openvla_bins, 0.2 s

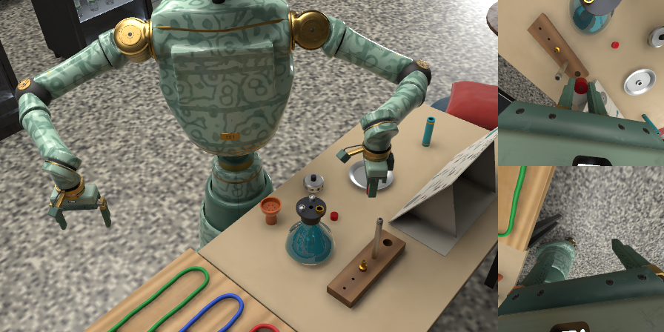R -437 153 1370, 6 74 67, -100 5 3, 110. L 323 60 1349, 7 74 67, 7 -67 74, 24. Base. Camera 1213, -6 -74 -67

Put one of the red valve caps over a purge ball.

128 128 128 128 128 128 255 88 127 134 126 92 94 46 128 128 128
